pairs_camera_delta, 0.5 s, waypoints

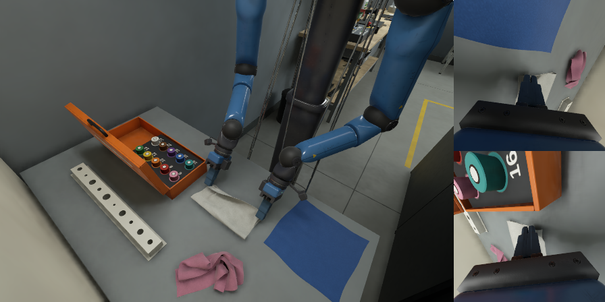R -69 120 851, -40 89 23, 50 0 87, 1. L 118 221 757, -40 89 23, -50 0 -87, 2. Base. Camera 701, 4 -73 -69

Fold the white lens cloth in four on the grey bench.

R: position x=-1 y=+0 z=-1 grip=+22 | L: position x=-1 y=-1 z=-1 grip=+22 | base forward=+0 left=+0 turn_left=+0.0
